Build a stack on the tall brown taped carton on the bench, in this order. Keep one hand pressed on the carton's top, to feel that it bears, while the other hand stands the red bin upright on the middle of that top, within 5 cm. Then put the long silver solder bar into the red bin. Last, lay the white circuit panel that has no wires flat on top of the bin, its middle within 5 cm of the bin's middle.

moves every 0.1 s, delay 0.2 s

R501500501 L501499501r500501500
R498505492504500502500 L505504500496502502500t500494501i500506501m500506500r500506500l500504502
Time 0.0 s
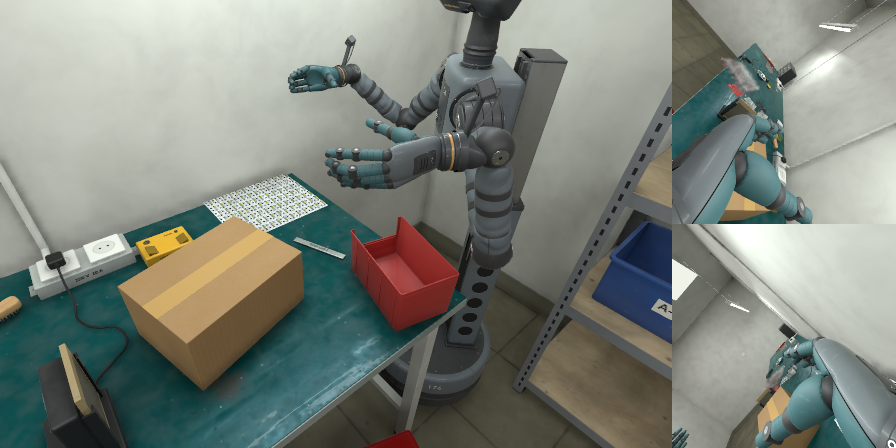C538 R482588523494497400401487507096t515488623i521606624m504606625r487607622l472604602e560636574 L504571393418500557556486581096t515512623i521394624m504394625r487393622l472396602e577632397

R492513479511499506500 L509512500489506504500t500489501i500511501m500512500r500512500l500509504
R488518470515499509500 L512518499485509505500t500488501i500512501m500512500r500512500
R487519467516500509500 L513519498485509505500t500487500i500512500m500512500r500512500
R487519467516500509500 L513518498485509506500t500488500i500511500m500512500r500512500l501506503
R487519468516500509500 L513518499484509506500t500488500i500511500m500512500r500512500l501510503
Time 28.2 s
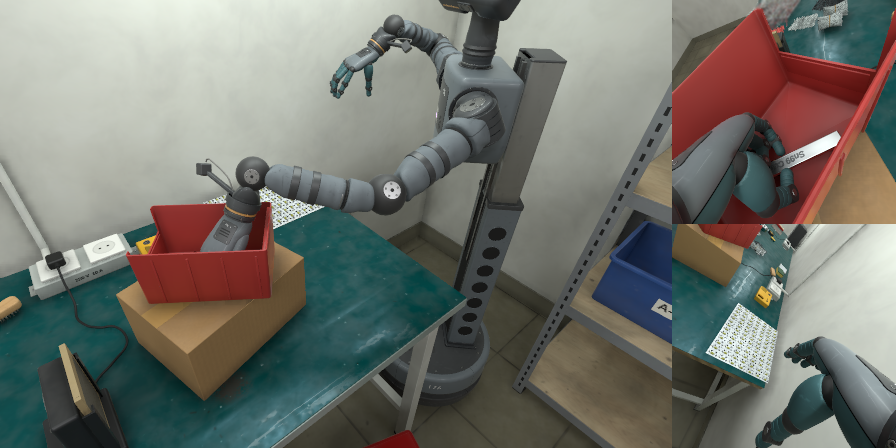C538 R511605550484599504414487451096t515488623i521605624m504606625r487607622l472604602e585582605 L439644393489597522545485588011t517472607i518437608m506455563r490457556l478459551e522607408

Lt500499499m500500506r500501503
L501495500m500500505r499499505l500500502
L501484500l501500502
L502473500
L502464500r500500502l501500502
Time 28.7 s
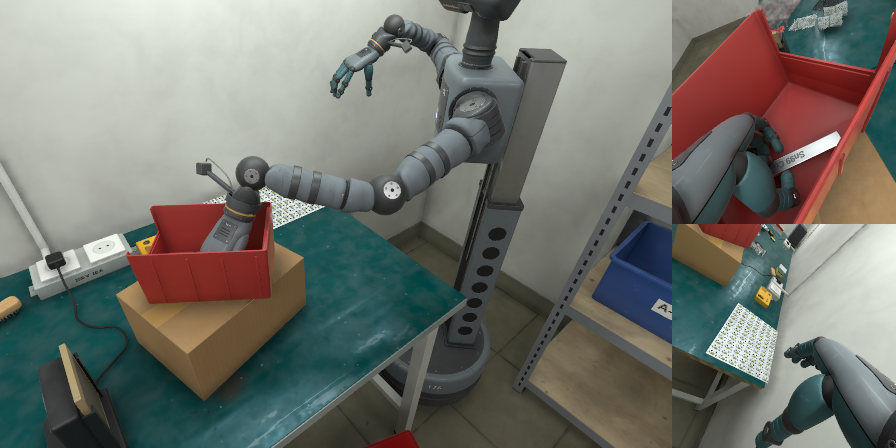C538 R511605550483599504414487451096t515488623i521605624m504606625r487607622l472604602e585582605 L438642392489597522545485588014t517474606i518432608m506457573r490459562l478461556e522605408

L502458500l500500502
L502452501
L501449504r500501501
L502451513499501501500
L503458524498503501500
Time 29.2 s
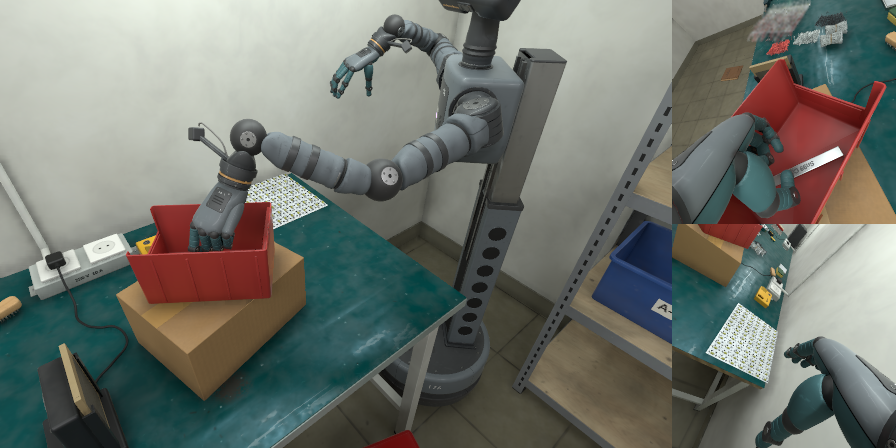C538 R511605550483599504414487451096t515488623i521605624m504606625r487607622l472604602e585582605 L439620392489597522545485588014t517473606i518432608m506457574r490459565l478461559e518594409

L504473538498505501500
L504486549497506502500
L504492553497506502500
L504493546498505502500
L503496526499503501500
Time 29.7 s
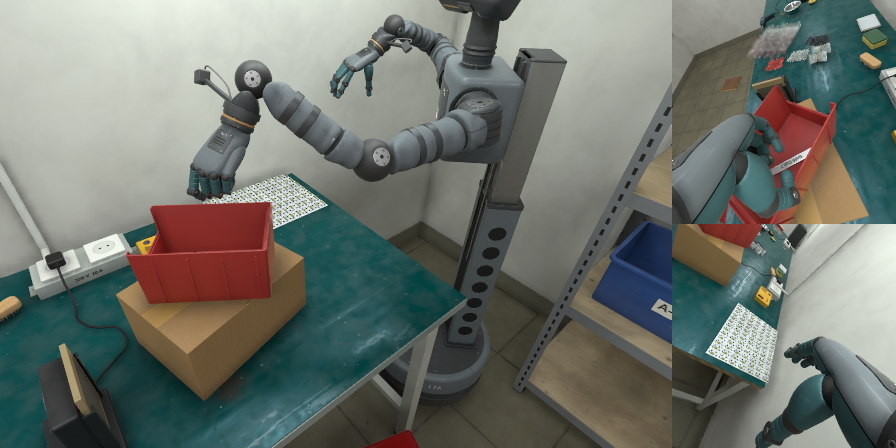C538 R511605550483599504414487451096t515488623i521605624m504606625r487607622l472604602e585582605 L440604411487597519552490585014t517473606i518432608m506457574r490460566l478461559e514592415

L502499507
hold
hold
hold
hold
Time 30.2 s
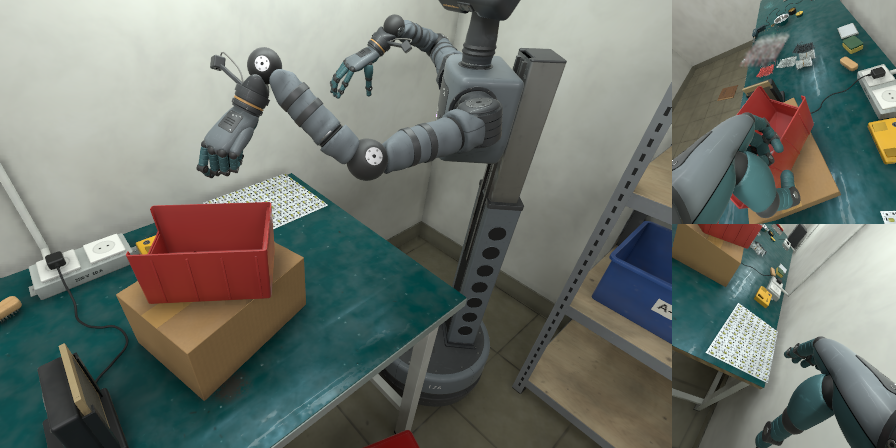C538 R511605550483599503414487451096t515488623i521605624m504606625r487607622l472604602e585582605 L440603421487598518555492583014t517473606i518432608m506457574r490460566l478461559e513593417

L501499500
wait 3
Lt500502502i499498503m500500502
Lt501509511i499489512m499499515r500502507l501501503
Lt501521518i501474517m498481539r499495532l502503517
Lt499532514i504468511m498451546r496465553l498485542
Lt499528506i504478504m499442533r497438546l493450544
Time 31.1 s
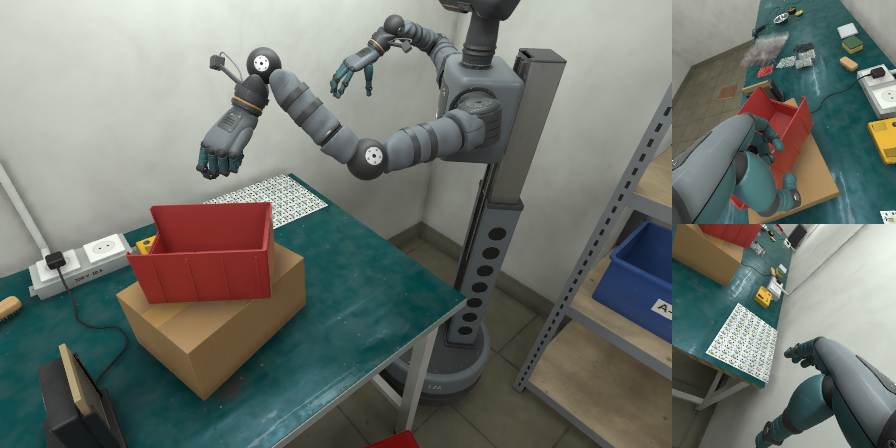C538 R511605550483599503414487451096t515488623i521605624m504606625r487607622l472604602e585582605 L440602421487597518555492583031t518483618i516419621m505455592r490462577l480463565e513593417

Lt498517500i503491500m500462512r499444522l492437525
Lt498507498i501496499m500481500r502470503l494454502
Lt498503499m500491500r501486498l500481495
Lm500494500l500491495
Ll500493496
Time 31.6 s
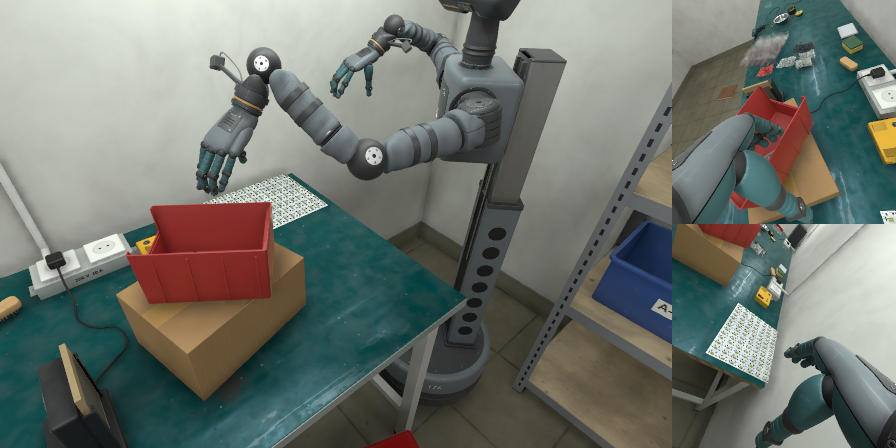C538 R511605550483599503414487451096t515488623i521605624m504606625r487607622l472604602e585582605 L440602421487597518555492583096t515511623i521398625m504396625r488398623l472402606e513593417

L503504510499504502500e502506498
L505513528496511504500e504517498
L506521540495515505500e504523501
L506522544495517505500
L506522544495518505500
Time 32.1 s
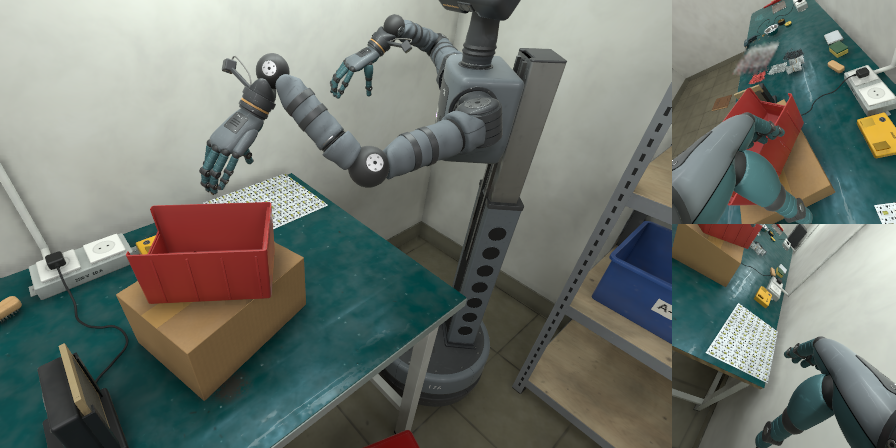C538 R511605550483599504414487451096t515488623i521605624m504606625r487607622l472604602e585582605 L441608431484598515566499575096t515512623i521398625m504394625r488394622l472398604e515599417

L506522544495517505500
L506522544495517506500
L506522543495517506500
L506522543495517505500
L506522543494517505500
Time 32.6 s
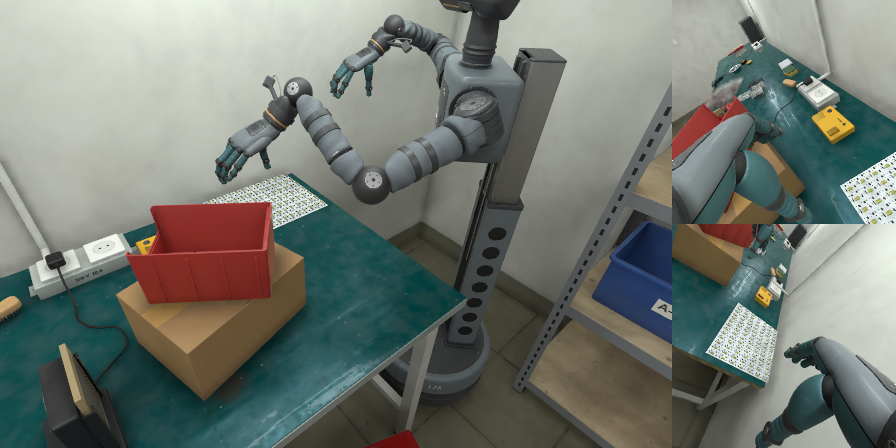C538 R511605550483599503414487451096t515488623i521605624m504606625r487607622l472604602e585582605 L444620455478597511586513549096t515512623i521398625m504394625r488394622l472398604e517610420

L506522543494517506500e502511509
L506522542495517506500
L506522542495517505500
L506521542495517505500
L506522542495517505500
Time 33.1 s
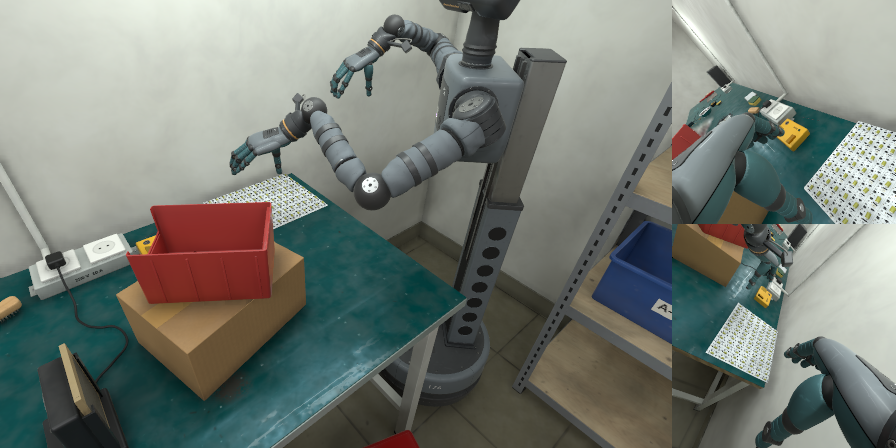C538 R511605550483599503414487451096t515488623i521605624m504606625r487607622l472604602e585582605 L446632479472596508595527517096t515512623i521398625m504394625r488394622l472398604e518617426

L506522542495517506500
L506522542495517506500
L506522542495518506500e499505516
L505516532496514504500
L503506514499506502500
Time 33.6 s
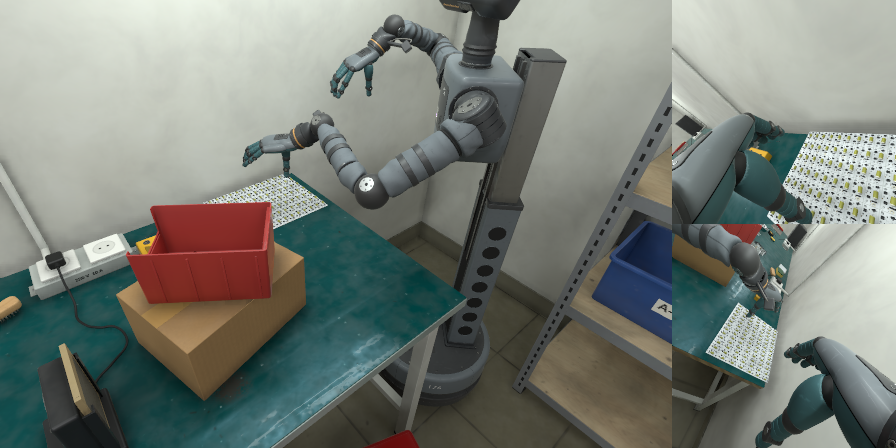C538 R511605551483599503414487451096t515488623i521605624m504606625r487607622l472604602e585582605 L449645504465593509591536482096t515512623i521398625m504394625r488394622l472398604e519622435

hold
hold
hold
L501500499
hold
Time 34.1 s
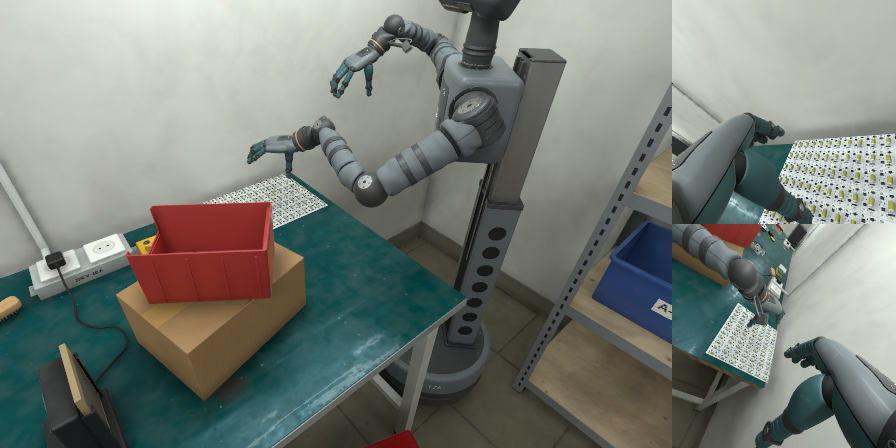C538 R511605550483599503414487451096t515488623i521605624m504606625r487607622l472604602e585582605 L449647507464593510590538477096t515512623i521398625m504394625r488394622l472398604e518622437

R501504499e498504500 L501504499e499504501
R501512499e498512500 L501512499e499512501
R501520499e498519500 L500520499e500519501
R501525499e500521500 L500524499e501522501
R501524499e500521500 L501524499e501522501
R501521499e498520500 L502522499e500521501
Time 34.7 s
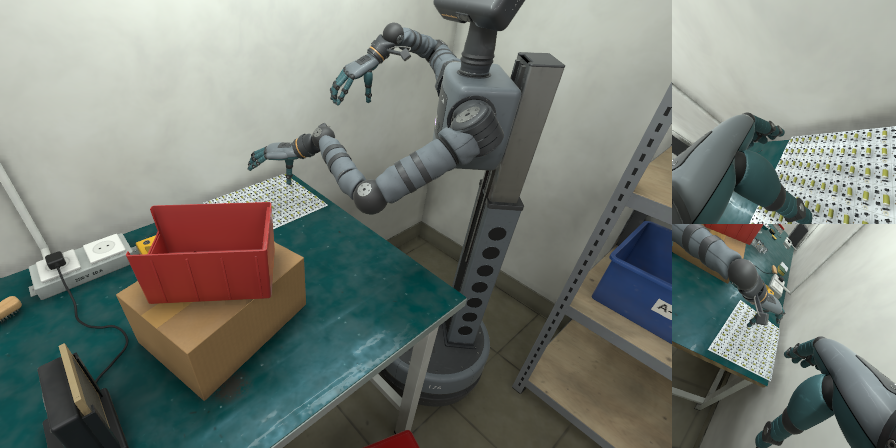C538 R511614551484599503414487451096t515488623i521605624m504606625r487607622l472604602e586589605 L449655508464593510590538477096t515512623i521398625m504394625r488394622l472398604e519630437

R501520499e498520500 L502521499e500521501
R501517499e497520500 L501517498e499519501
R501510499e495516500 L501510499e498514501
L501502499e498506501
hold
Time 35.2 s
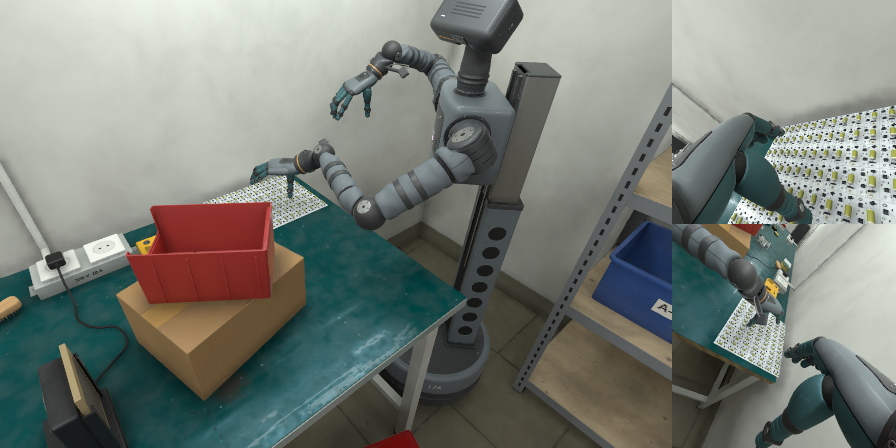C538 R511623551483599504414487451096t515488623i521605624m504606625r487607622l472604602e585600605 L449665507464593510590537477096t515512623i521398625m504394625r488394622l472398604e519640437

hold
hold
hold
L500511498
L499522498499500500500
L500522498
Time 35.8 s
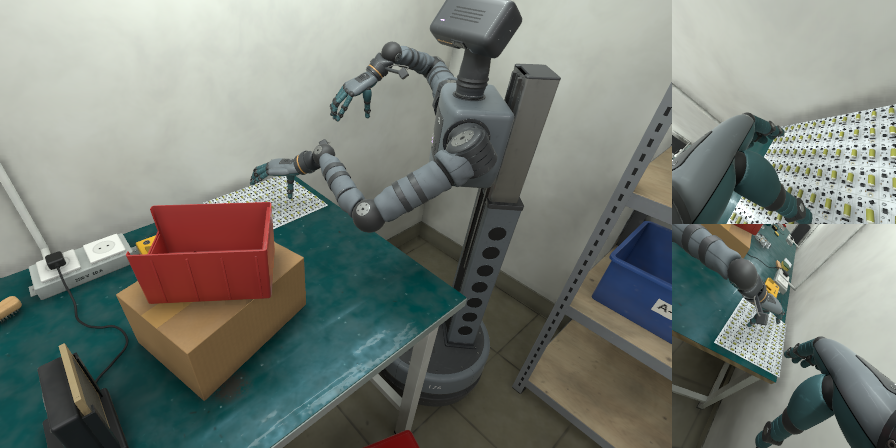C538 R511623551483599503414487451096t515488623i521605624m504606625r487607622l472604602e585601605 L449665507464593510590538477096t515512623i521398625m504394625r488394622l472398604e519641436

L503515499
L514510496
L525511493t501500500
L532511491
L535509490t502507498e513511483
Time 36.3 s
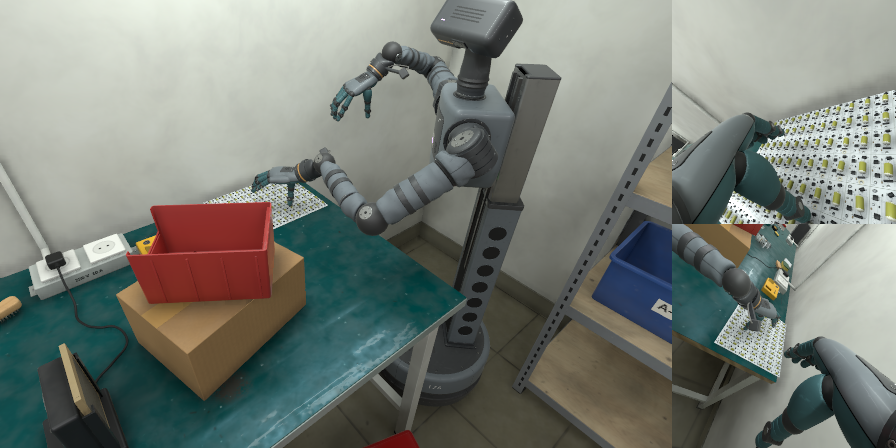C538 R511623551483599503414487451096t515488623i521605624m504606625r487607622l472604602e585601605 L452672507464593509590537477095t514506625i521398625m504394625r488394622l472398604e522645435

L537504491e512508484
L539504491t501512497
L539504491t501514496
L538504491t501515495
L538504491t501516495
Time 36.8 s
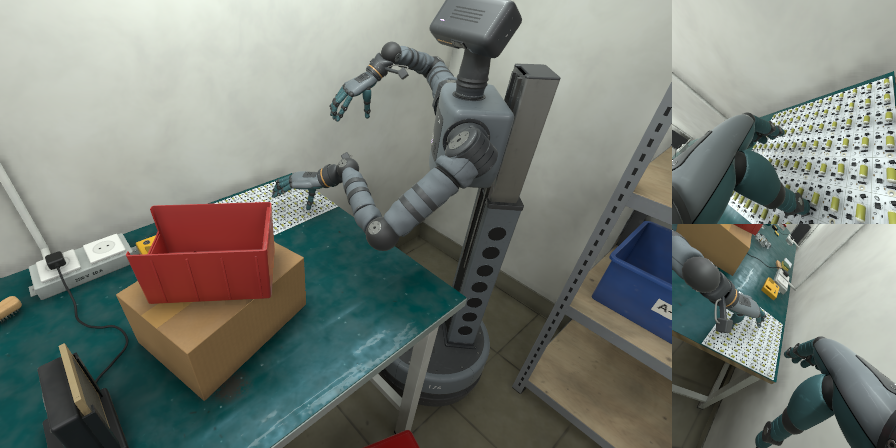C538 R511623551483599503414487451096t515488623i521605624m504606625r487607622l472604602e585601605 L468673503463593509590538477093t515504625i521398625m504394625r488394622l472398604e527649428

L536504491t501516494
L524504494t500515494
hold
hold
hold
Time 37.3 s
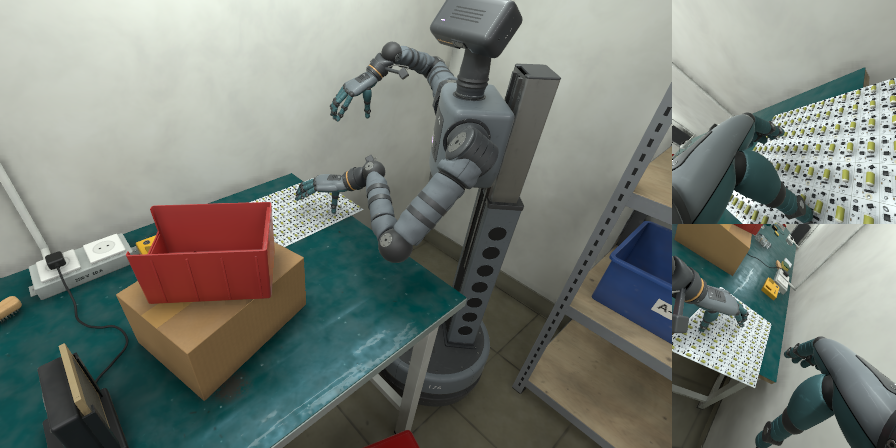C538 R511623550483599503414487451096t515488623i521605624m504606625r487607622l472604602e585601605 L485673499463593509590538477096t516515622i521398625m504394625r488394622l472398603e534653423

L509503498t500507497e501500497
L515503498t500506498
L517504498
L517504498t500508497
L513505498t501511496
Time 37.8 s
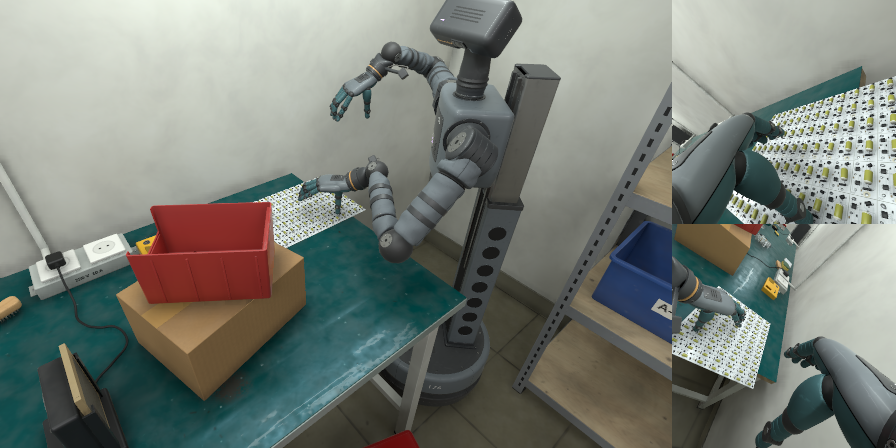C538 R511623550484599503414487451096t515488623i521605624m504606625r487607622l472604602e585601605 L488673499463593509590538477096t514511623i521398625m504394625r488394622l472398603e535654423

L507505499t502512496
Lt502513495
Lt503514495
hold
Lt503515495
L505499498501501501500t502499500i500502500m500504500r500505500l500504502
L508486495504502505500t501490501i500508500m500510500r500510500l500509504
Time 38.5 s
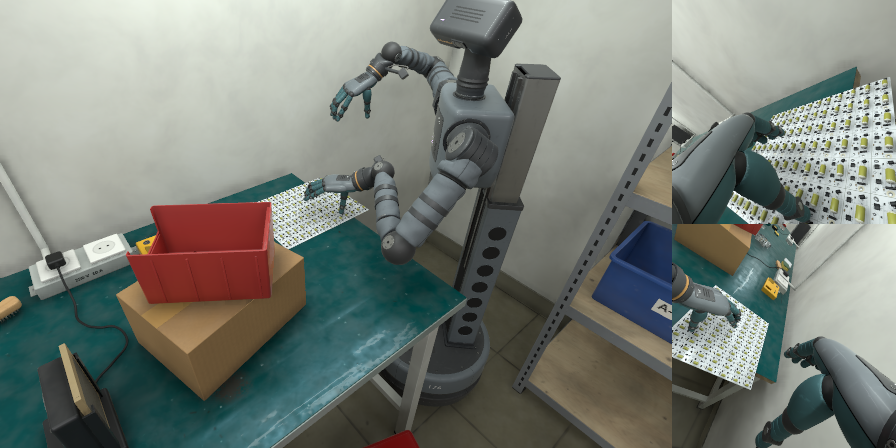C538 R511623551483599503414487451096t515488623i521605624m504606625r487607622l472604602e585601605 L491673499464593509590538477096t514509624i521398625m504394625r488394622l472397603e536654423

L509476491507502510500t500483502i501508500m500512500r500512500l500511505
L510482488509503513500t500485501i501506499m500512500r500512500l500511503
L512492488510504514500t500489500i500507499m500512500r500512500l500506501e521495469
L515497488510503515500t500490500i500510500m500512500r500512500l500503500e524496471
L519498490510502516500t500495500i500510500m500505500r500505500l499499499e527500478
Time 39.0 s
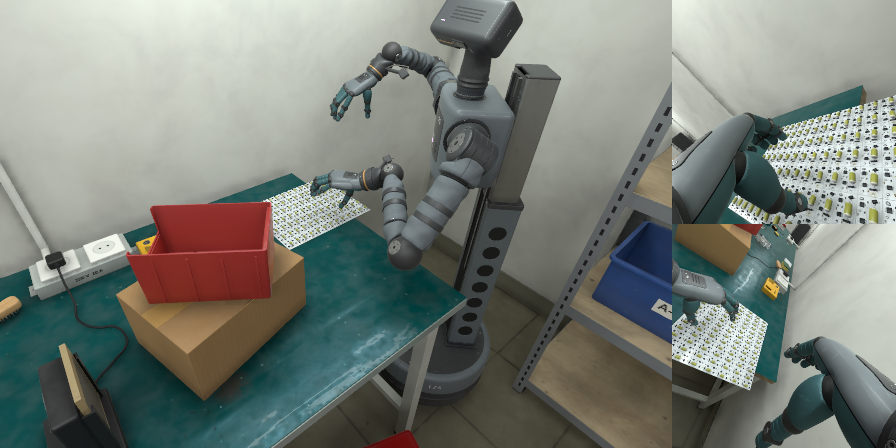C538 R511623550483599503414487451096t515488623i521605624m504606625r487607622l472604602e585600605 L494666495451585521582553478072t515495625i521408626m504408625r488409622l473413610e542653412

L525499493509500517500t500496500i500504500m500505500r500505500l499497498e529505487
L531501496507497517500t500500499i500500499m500501500l499498498e529510497
L536503499505494517500t501488498i500505499m500505499l499500498e529516507
L538505502503493517500t500499500i500502500m500502500l499497498
L537508505502491517500l500500499
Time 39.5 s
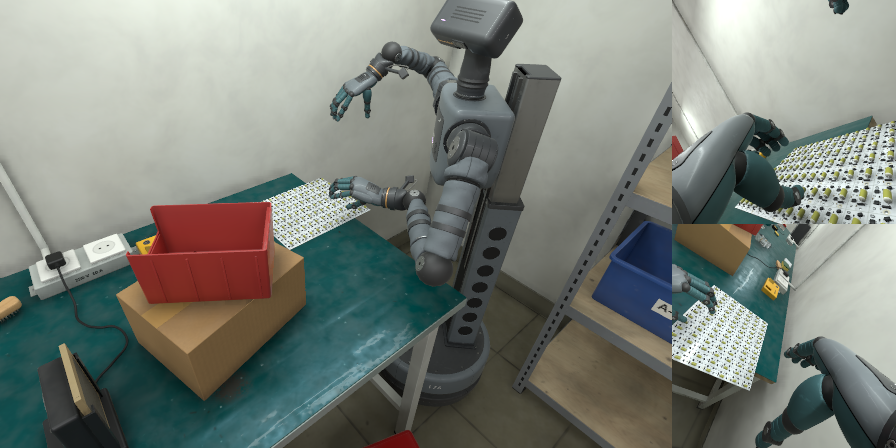C538 R511623550483599503414487451096t515488623i521605624m504606625r487607622l472604602e585601605 L507665492428562532562578488055t515488624i521418625m504418625r488419622l473417610e558657407

L534511508501490517500
L529515510500490516500
L524518511500490515500
L521521512499490515500
L518523513498489515500
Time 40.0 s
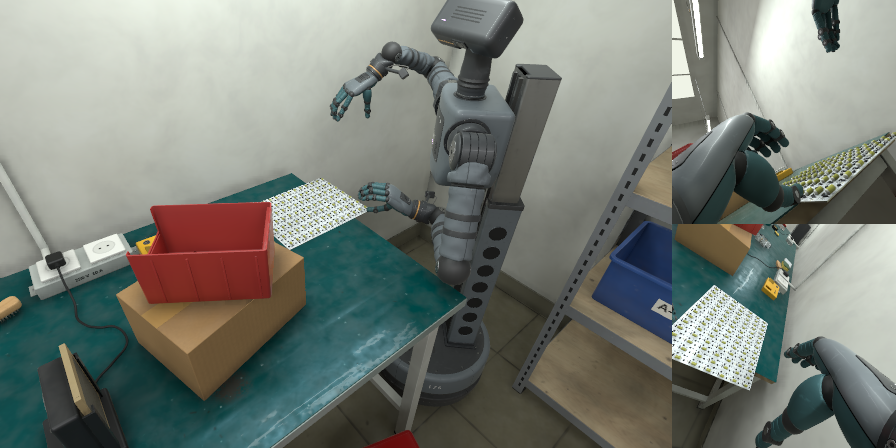C538 R511623551483599503414487451096t515488623i521605624m504606625r487607622l472604602e585601605 L524670496408536519536593499052t515486624i521420625m504420625r488419622l473417609e571667422

L515525513497489515500e518508545
L512522511497491512500e519504541
L507513506498496506500e511501523
hold
hold
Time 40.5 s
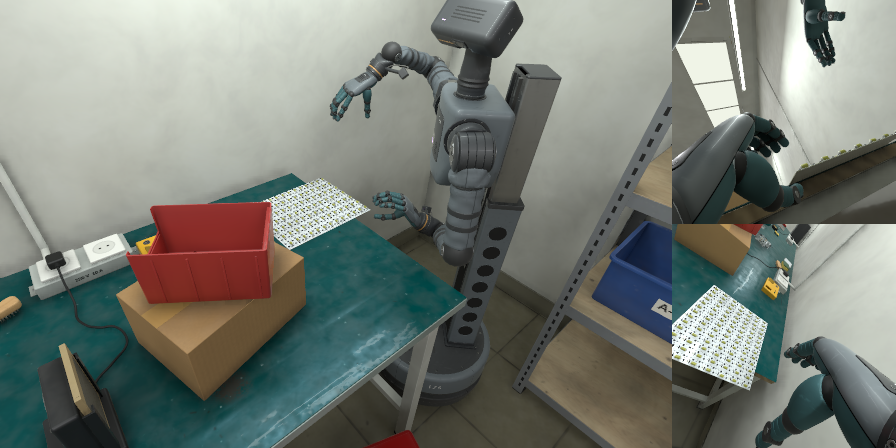C538 R511623551483599503414487451096t515488623i521605624m504606625r487607622l472604602e585600605 L533681502401511501511599500052t515487624i521420625m504420625r488419622l473417609e579671443

hold
hold
hold
L501501499
hold
hold
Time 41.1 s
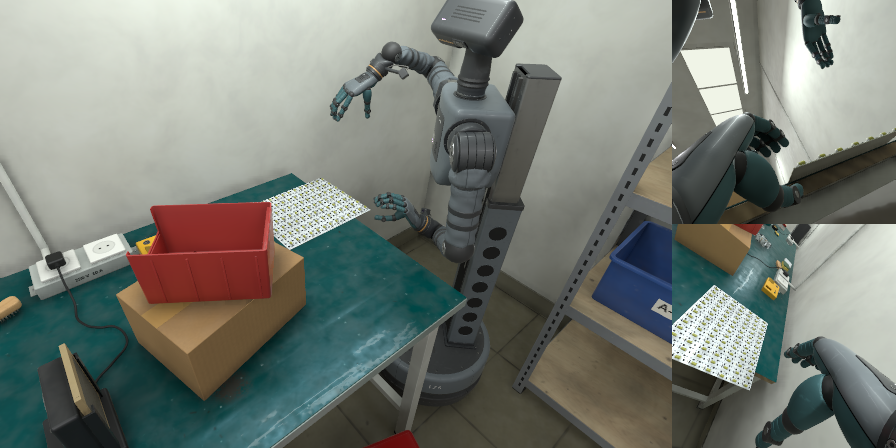C538 R511623551483599503414487451096t515488623i521605624m504606625r487607622l472604602e585600605 L533681502401511501511599499052t515487624i521420625m504420625r488419622l473417609e579671442

L487500499t500499500i500501500m500501500r500501500l500502500
L474500499t500495500i500505500m500505500r500505500l500506500
L468499499
L469499499501499500500t500495500i500505500m500505500r500505500l500506500
L470500499t500496500i500504500m500504500r500504500l500503500
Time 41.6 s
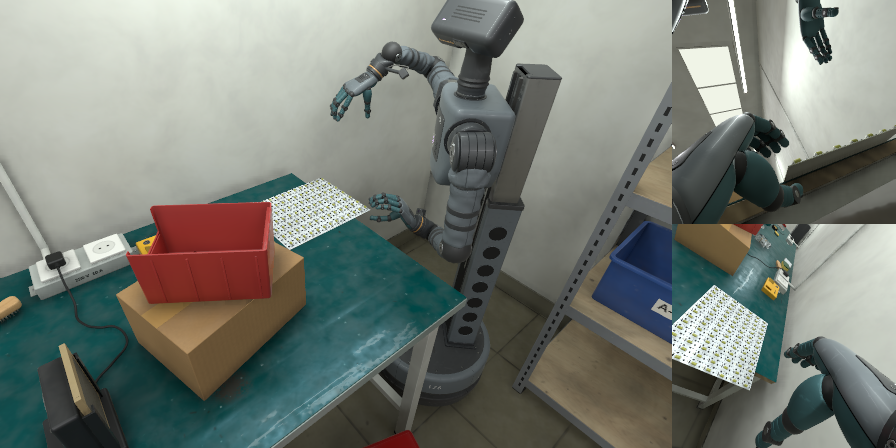C538 R511623551483599503414487451096t515488623i521605624m504606625r487607622l472604602e585600605 L525681502401511501511599499047t515484624i521422625m504423625r488422622l473421609e574671442

L472500499t500496500m500501500
L483499499t501484497i500509499m500504499
Lt500497500i500502500m500501500
L501500499t500503500i500499500
L501500499t499503501i500501500m500502500r500503500l500503500
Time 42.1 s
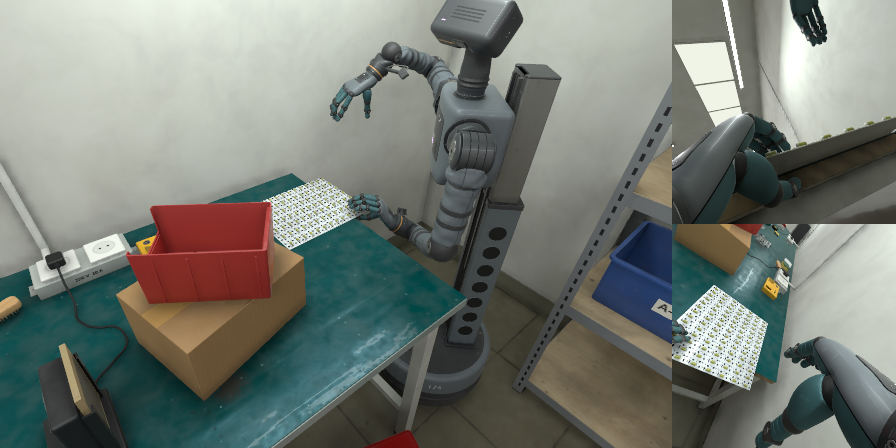C538 R511623551483599503414487451096t515488623i521605624m504606625r487607622l472604602e585600605 L512681502401511500511599500028t516472623i521431625m504428625r488427622l473425609e569671443

Lt500497500i500505500m500505500r500505500l500505500
Lt500496500i500505500r500505500l500505500
Lt500496500i500504500m500504500r500505500l500505500
Lt500497500i500505500m500505500r500505500l500505500
Lt500497500r500505500l500505500
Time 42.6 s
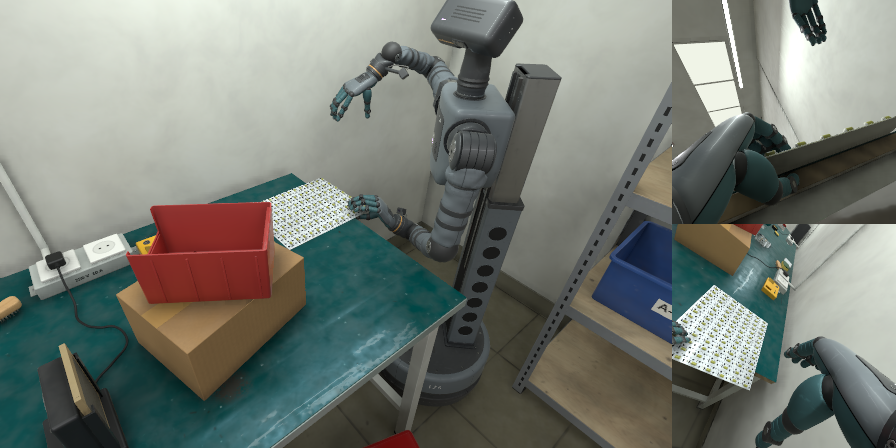C538 R511623551483599503414487451096t515488623i521605624m504606625r487607622l472604602e585600605 L512681502401511500511599500025t515473624i521434625m504433625r488432622l473430609e569671443

Lt500497500i500505500m500504500r500505500l500505500
Lt500497500i500505500m500505500r500505500l500505500
Lt500497500i500505500r500505500l500505500
Lt500496500i500505500m500505500r500505500l500505500
Lt500496500i500505500m500505500r500505500l500505500
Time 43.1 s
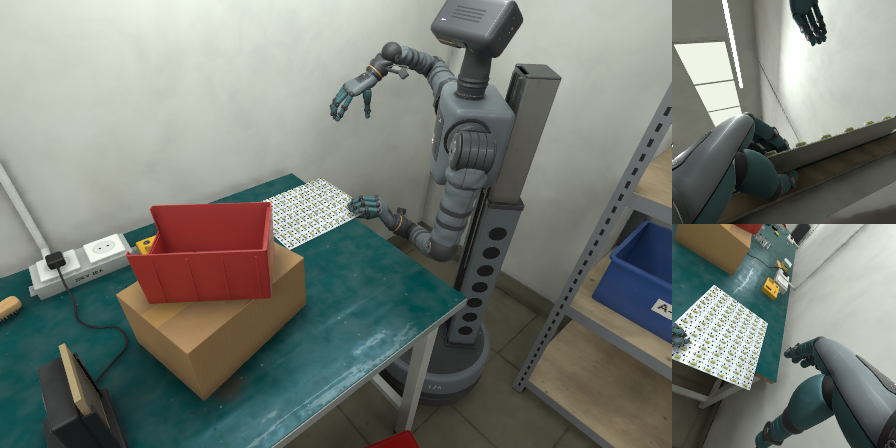C538 R511623551483599503414487451096t515488623i521605624m504606625r487607622l472604602e585600605 L512681502401511500511599500013t515468624i521441625m504439625r488440622l472438609e569671443

Lt500496500i500506500m500505500r500505500l500505500
Lt499496500i500506499m500505500r500505500l500505500
Lt499496500i500504499m500505500r500500499
Lt500498500i500502499m500500499r500499499
Lt502486494i499510496m500504497r500503499l501505500
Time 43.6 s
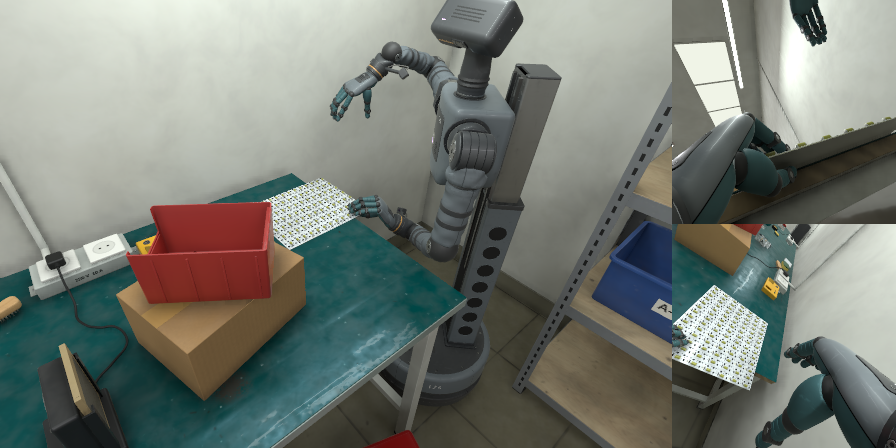C538 R511623551483599503414487451096t515488623i521605624m504606625r487607622l472604602e585600605 L512681502401511500511599500002t515463624i521447626m504445626r488445622l472445609e569671443

Lt504471486i498518492m500508495r500504498
Lt506462477i497524488m500512494r501506497
Li497525487r501506498l501502499
L501498499500500501500i497525487m501512494r501504498
L502486499500500504500
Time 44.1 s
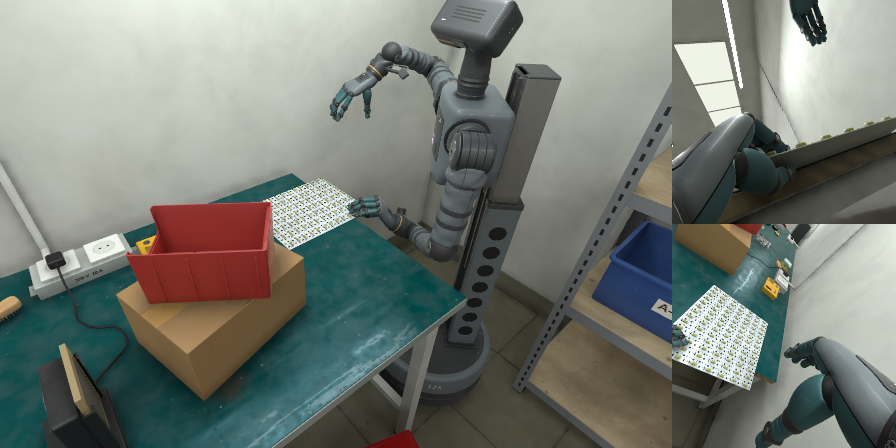C538 R511623551483599503414487451096t515488623i521605624m504606625r487607622l472604602e585600605 L512681502401510500510599500000t515460623i522448626m503447625r488447621l472450609e569671443

L502473499500500507500t505463478r501504498l500501500
L502465499501500509500
L501461499501500510500
L499458500501500512500
L498459500500499513500
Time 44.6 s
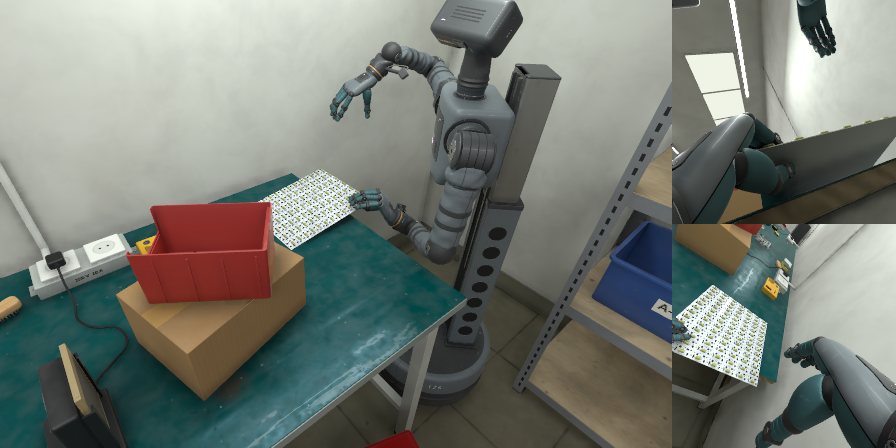C538 R511623550483599503414487451096t515488623i521605624m504606625r487607622l472604602e585600605 L512669502400500500500600500000t517459623i521448626m502448624r488447621l473451609e566670439

L499474499500499509500
Lt503465479i497526486r500503499l500501500
hold
L500499499
L500495499
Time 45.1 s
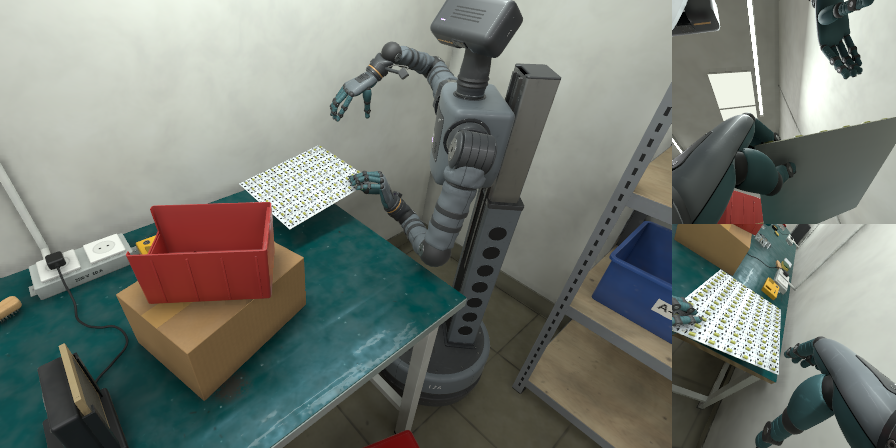C538 R511623551483599503414487451096t515488623i521605624m504606625r487607622l472604602e585600605 L511655502401487499487599500000t517459623i521448626m502448624r488448621l473452609e563669437

L498477496500496502500t502464479m503511494r501504499
L495458492499492501500
L494449490499491501500
L494448490498491501500m500510495r500504498l501501499
L494448489498491501500
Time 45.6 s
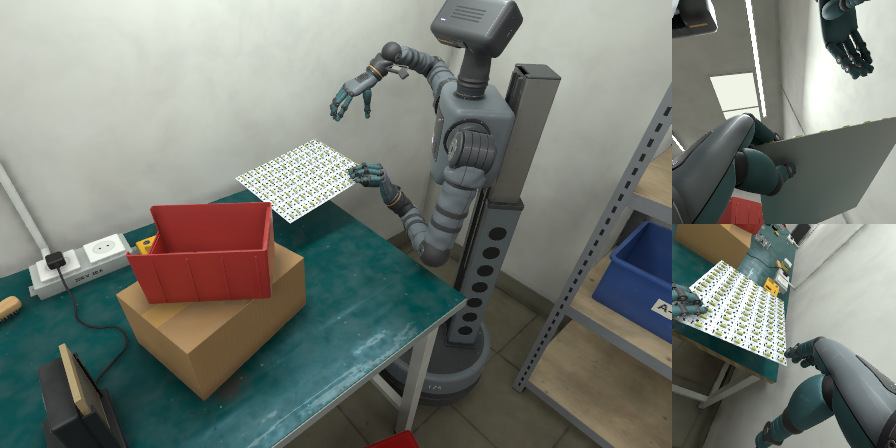C538 R511623551483599503414487451096t515488623i521605624m504606625r487607622l472604602e585600605 L510643500401488492488599498000t517460623i521448626m506448625r488448622l473452609e562669436

L494449489499490501500
L492450487499490502500
L489451483498490502500t501465480m498509495
L486455478498489501500
L483459473498488501500
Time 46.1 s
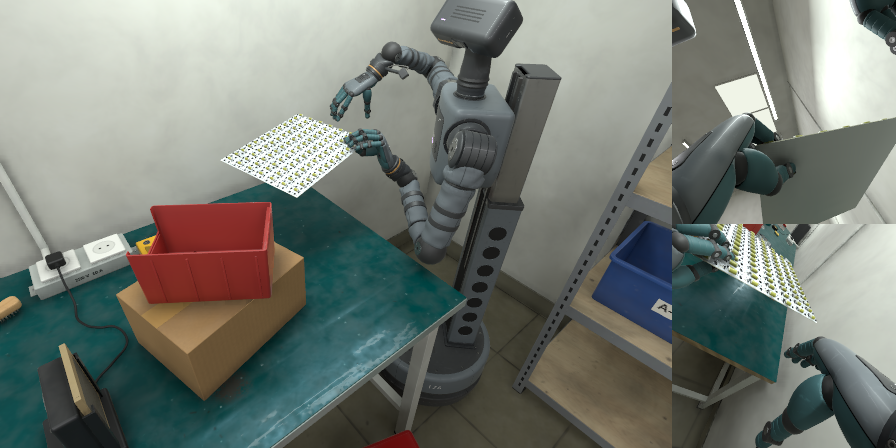C538 R511623551483599503414487451096t515488623i521605624m504606625r487607622l472604602e585600605 L505615493404488474489599493000t517459623i521448626m506448625r487449621l473452609e559669441

L480465469498488501500m501510494l501501500
L477471464498488501500
L475479461498489501500e477492486
L473485459498489501500e473488476
L472491457498489501500e483490476
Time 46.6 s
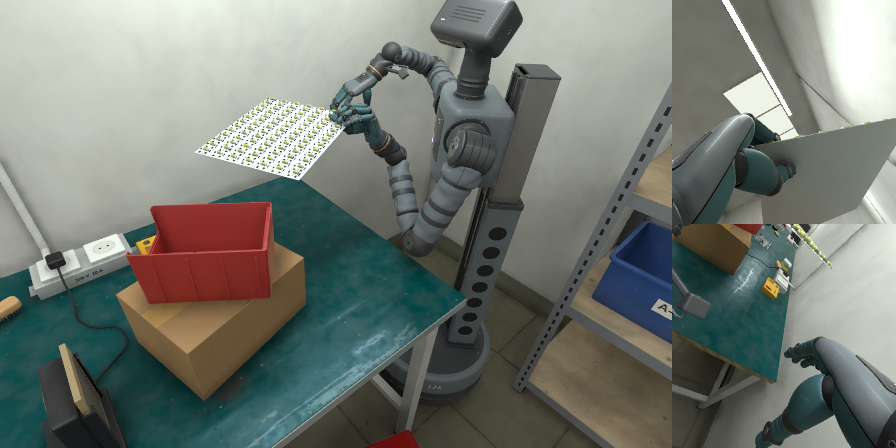C538 R511623551483599503414487451096t515488623i521605624m504606625r487607622l472604602e585600605 L494596476412488454492599488000t517460623i521448626m503448625r487449621l473452609e550666442

L472496456498490501500
L472499457498491500500
L472500456498490500500
L471502456498490500500t500465480m502510494r501503499
L471503456498491501500
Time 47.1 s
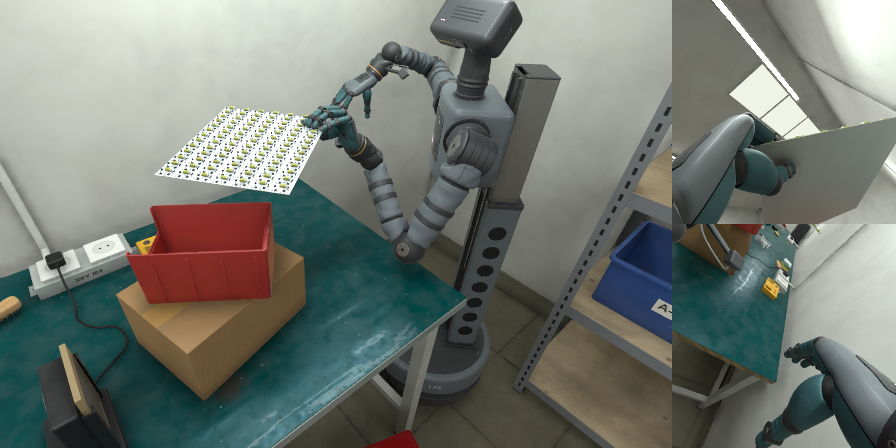C538 R511623550483599503414487451096t515488623i521605624m504606625r487607622l472604602e585600605 L478592452422487438496599484000t517460623i521448626m503448625r487449621l473452609e544662430

L471503456498491501500
L471503456498490500500
L471504456499490500500
L474505459499491500500
L484504475498495500500
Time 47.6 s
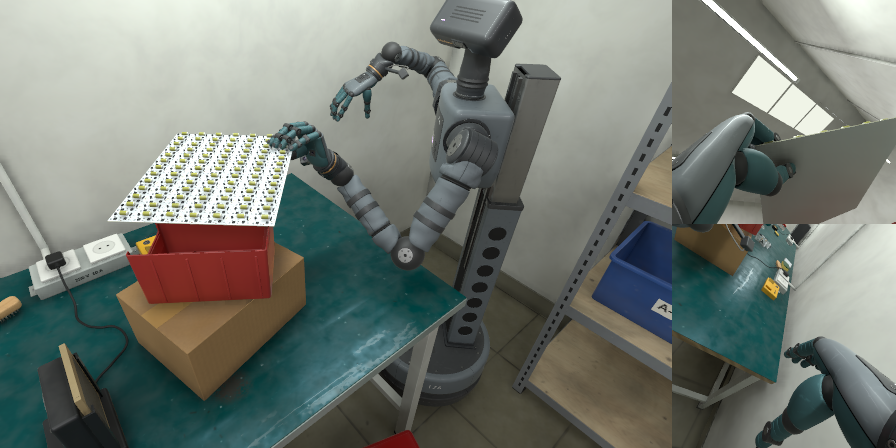C538 R511623550483599503414487451096t515488623i521605624m504606625r487607622l472604602e585600605 L462594428435486425500598481000t517460623i521448626m504448625r488448622l473452609e540656421

L495501492
L501500500499500501500
Lt499465480m501510495r500504498
hold
hold
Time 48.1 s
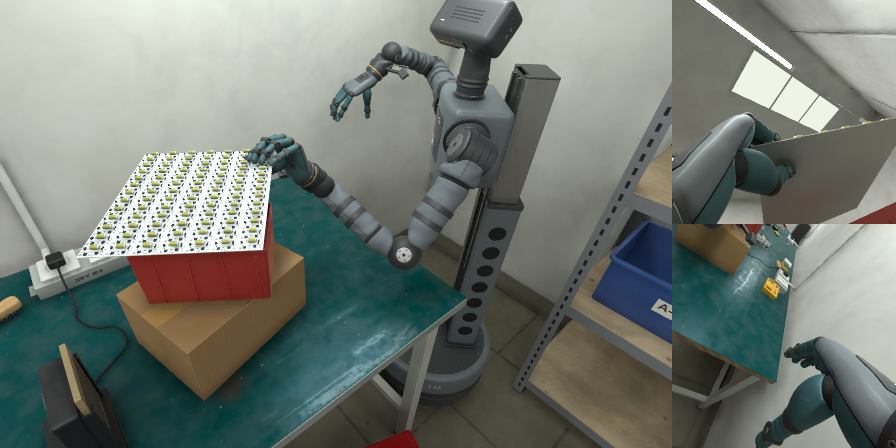C538 R511623550483599503414487451096t515488623i521605624m504606625r487607622l472604602e585600605 L456595419440485421502598480000t516460623i521448626m504448625r488448622l473452609e539654419

hold
L502499500i497526486m499509495l501502499
L502498500
hold
L501499500498500501500
